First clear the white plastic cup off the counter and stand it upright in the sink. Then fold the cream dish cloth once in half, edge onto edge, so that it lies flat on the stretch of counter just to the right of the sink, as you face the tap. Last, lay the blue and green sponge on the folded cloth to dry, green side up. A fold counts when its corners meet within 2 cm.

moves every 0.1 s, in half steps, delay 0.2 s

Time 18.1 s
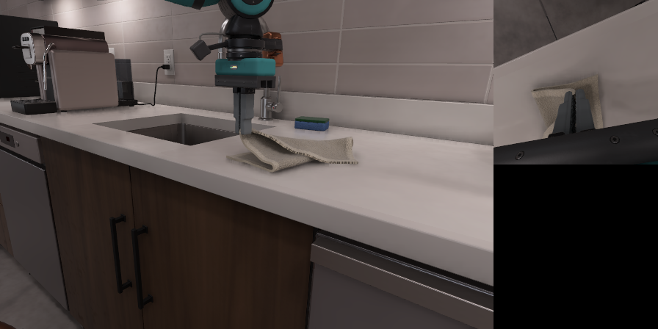C516 R495532405500600500433500574004

R489530509
hold
hold
hold
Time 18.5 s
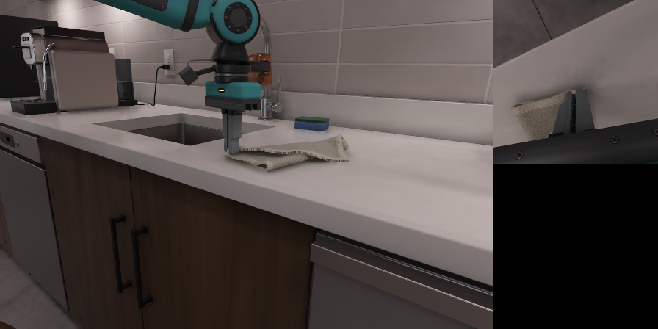C516 R492540408500600500434500575004

hold
R497498499500500500512
hold
hold
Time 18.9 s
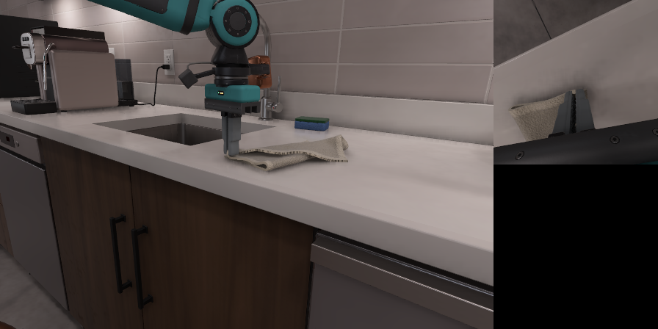C516 R492541408500600500433500575016

hold
R498484501
R500460500
R516438500
R545426497
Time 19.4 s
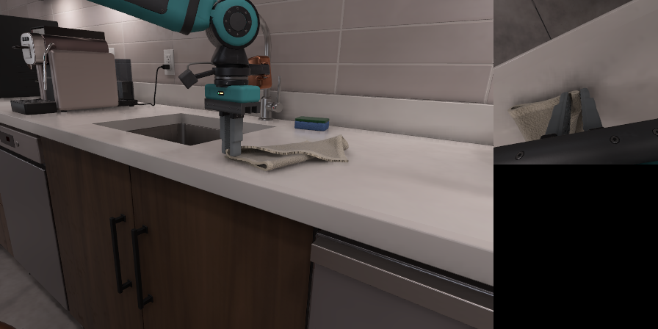C516 R492540408500600500434500575016

R579436496500502500500
R607460493
R623482493
R629496492
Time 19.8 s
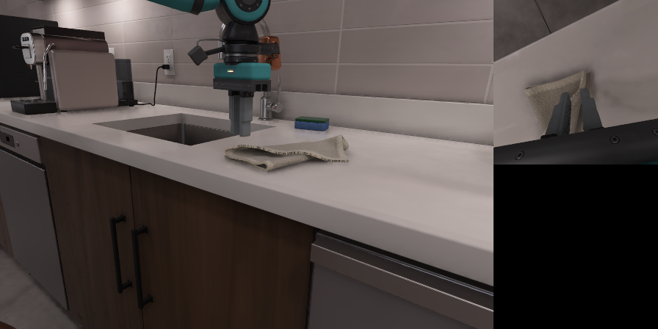C516 R503528407500600500434500575016

R629500492
R629500492
R629500492
R625500492499502498500
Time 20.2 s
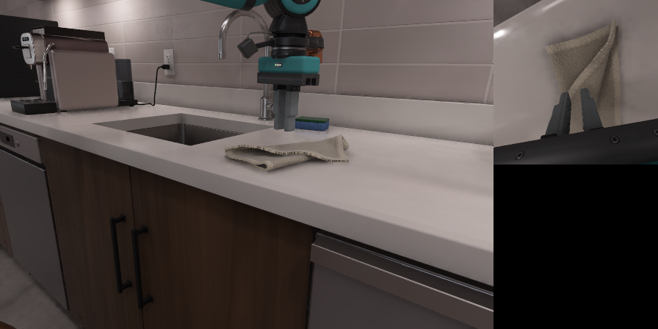C516 R523528406500600501434500575016

R610500494
R583500496
R554498497
hold
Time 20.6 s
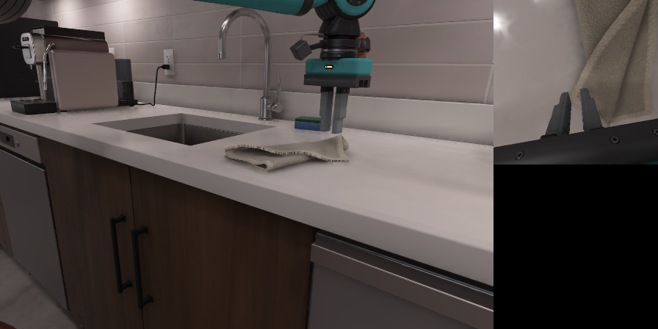C516 R544529405500600500435500576016

R509496499
hold
hold
hold
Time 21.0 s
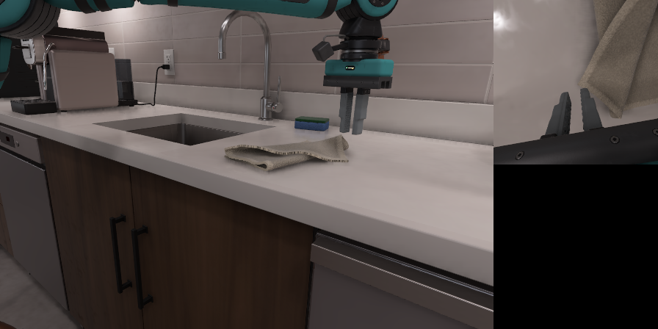C516 R549529405500600500435500576016

R494514513500498500516
R489534525500496500500
R491558524
R492568514
R495560503500498500500
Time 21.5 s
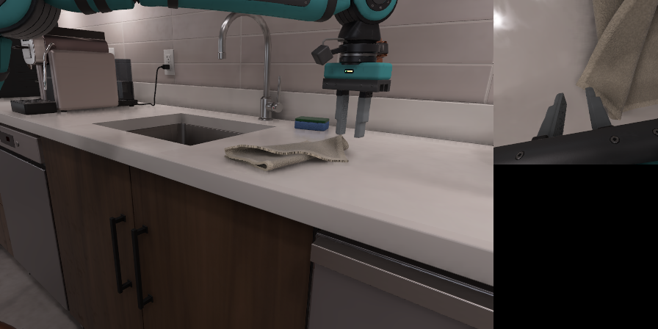C516 R548534408500600500434500575032

R496544500
R497524499
hold
hold
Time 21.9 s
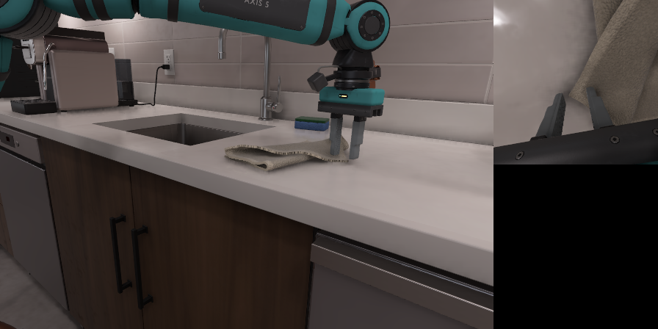C516 R548542409500600500433500574032

hold
R497502499500500500468
hold
hold
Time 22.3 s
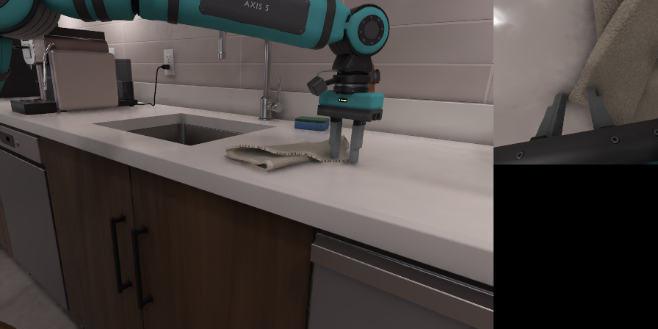C516 R548543409500600500433500574025

hold
R498496501499502498500
R497476506499510498500
R493454516500518500500
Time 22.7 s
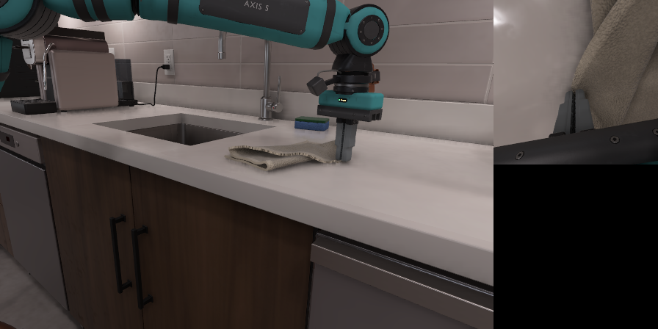C516 R548543409500600500433500574003

R488432528500530500500
R484420540500538500500
R482426548500544500500
R480438553500546500500
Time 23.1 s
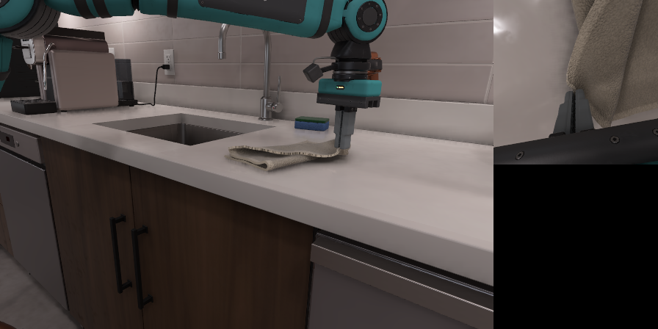C516 R547534413500600500445500584003

R480456558500546500500
R479468559500546500500
R478482561500546500500
R478492561500544500500
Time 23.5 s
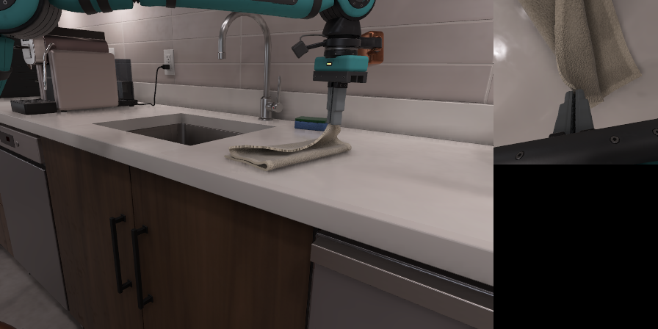C516 R544526422500600500469500595003

R478502561499544498500
R480508558499540498500
R482510548500534500500
R487510533502524499500
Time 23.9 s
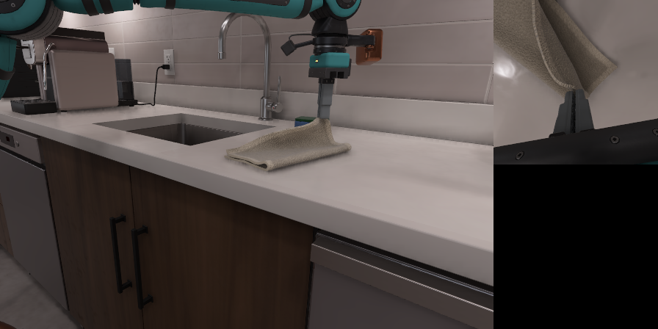C516 R540526433500600499495501600003

R492504518502514499500
R495500507
hold
hold
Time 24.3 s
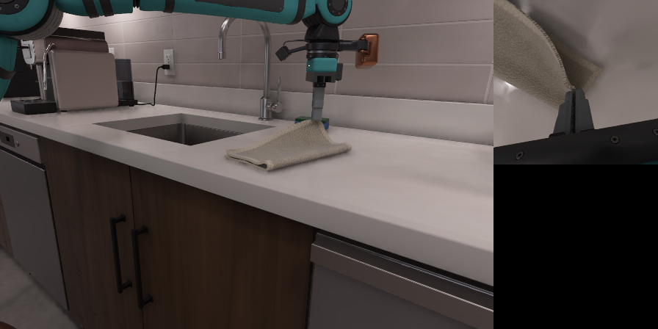C516 R539527437500600500506500600002

R497498502
R494510513
R489526529
R485546546
R485556553
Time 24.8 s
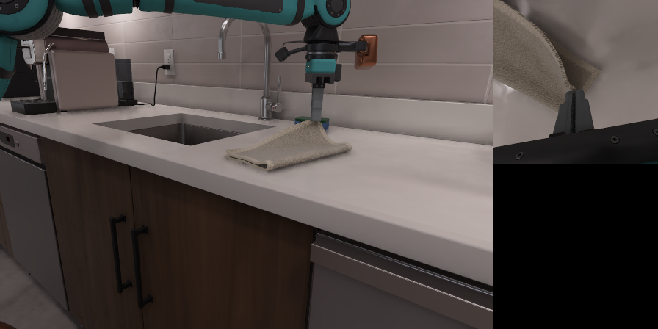C516 R538529439500600500506500600002

R487554545
R490544527
R494528510
hold
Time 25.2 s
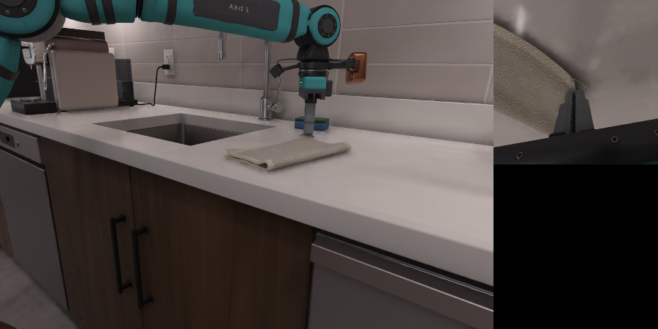C516 R537539446500600500506500600002

hold
hold
hold
R498496501500500500513
hold
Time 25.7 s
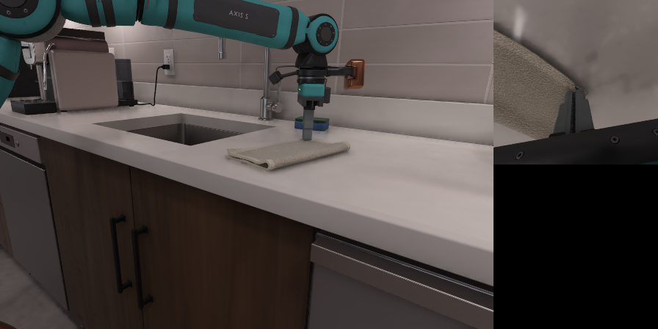C516 R536541447500600500506500600003

hold
hold
hold
R496480500
R497454502
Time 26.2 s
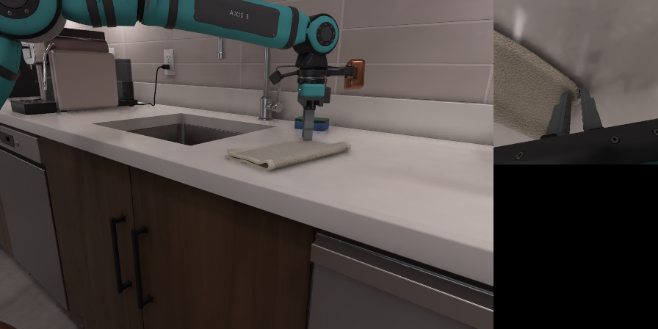C516 R536541447500600500506500600016

R499428522
R504412551
R509426587500504500500
R515450616500512500500
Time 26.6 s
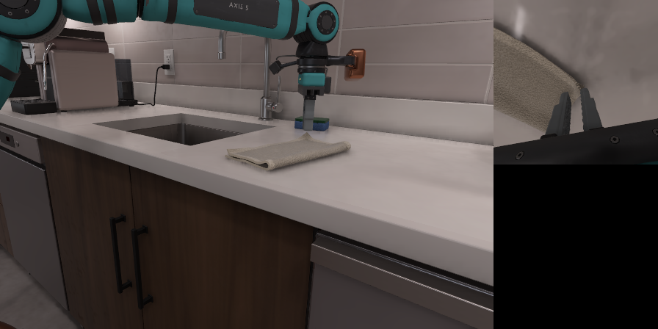C516 R537531450500600500506500600016

R514476628500522500500
R513490626500534500500
R511494614500544500500
R510494601500548500500
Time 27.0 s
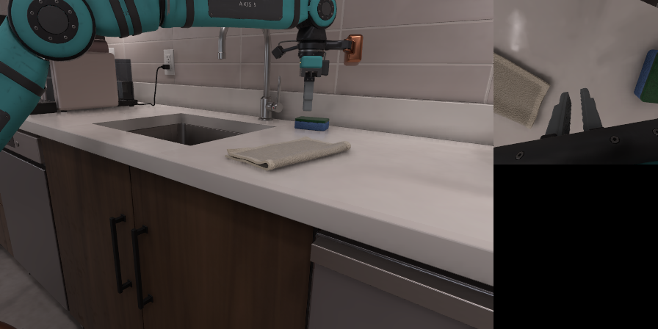C516 R539525470500600500517500599016

R508496590500548500500
R507498579500546500500
R505498564500542500500
R503498549500532500500
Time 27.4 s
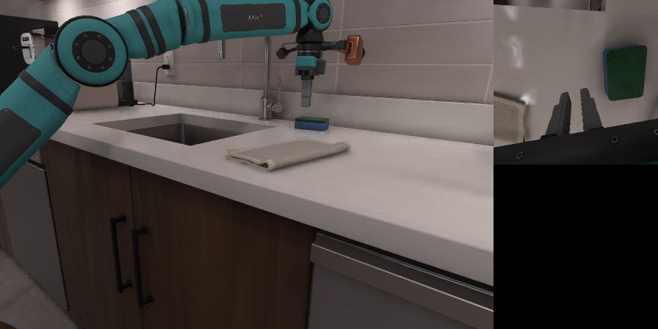C516 R541525486500600499544500590016

R501496530500520500500
R497498515500510500500
R498496504
hold
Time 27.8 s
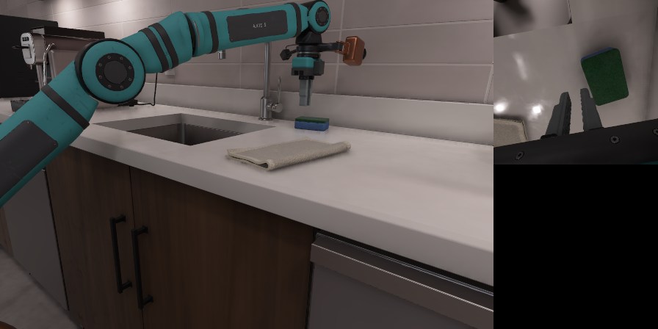C516 R542525493500600499557501582016

hold
R498498501500500500540
R505502509499498494540
R515504517498498489540
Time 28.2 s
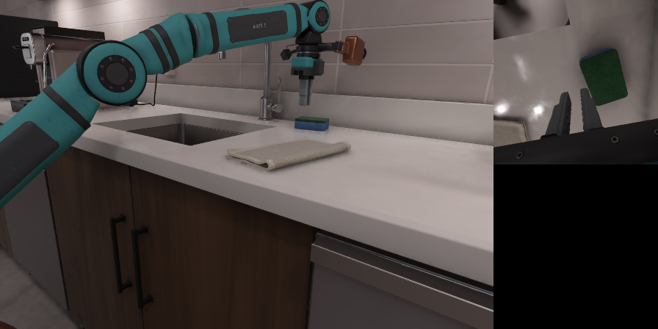C516 R542525493500600499557501582029

R520508523495498484539
R523508524494498482500
R524510525494496482500
R525512527496496481500
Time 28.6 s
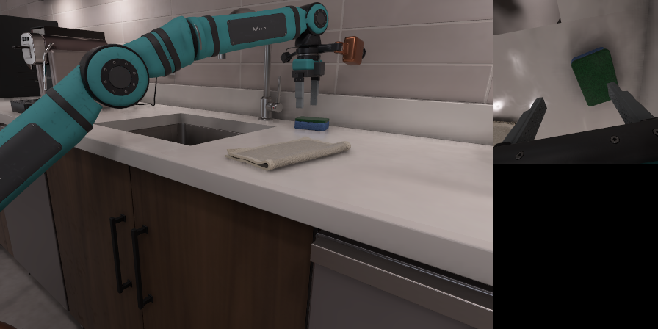C516 R546527496507600497556498583090

R526524529496496481500
R525538527496498481500
R517552518496498486500
R508558509
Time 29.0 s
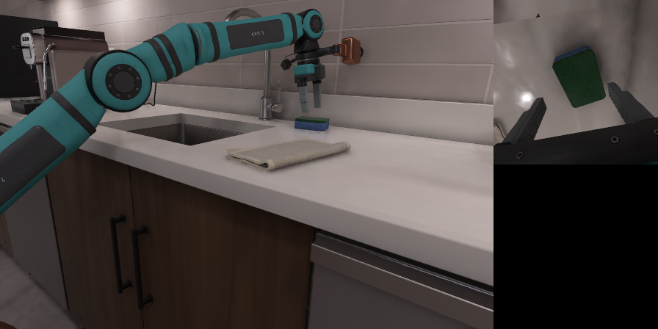C516 R550531501518598495554494584090

R499552503
R498540501
R497522499
hold
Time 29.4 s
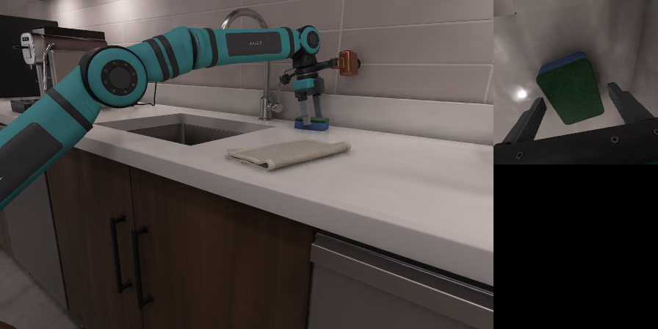C516 R552540503521598494553493584090

hold
hold
R497498499500500500464
hold
